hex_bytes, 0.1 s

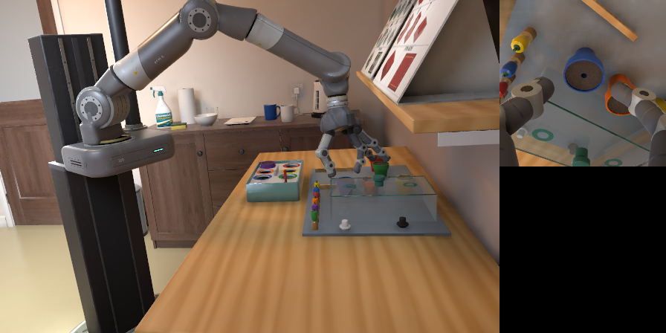R 244 329 1116, 3 98 -17, 93 3 36, 61, tips 0 -43 176, 30 123 159, 0 41 178, -30 125 157. Base. Camera 422, -2 26 97, 100 9 0

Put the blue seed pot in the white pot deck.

800800800800800800976800800800800800800800800800800800800800800800
